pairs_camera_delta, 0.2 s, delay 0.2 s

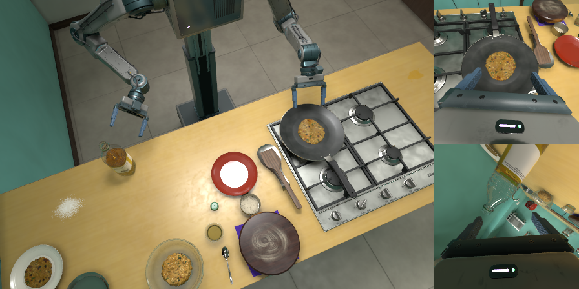R -364 -63 1087, -17 94 -31, 78 32 54, 110. L 398 -178 1165, 11 95 31, -99 12 -2, 110. Camera 1167, -4 -41 -91

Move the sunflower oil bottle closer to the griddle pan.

R: position x=-19 y=-1 z=+45 rotation rx=+0.7 ry=+18.1 rz=-8.1 | L: position x=+0 y=+0 z=+0
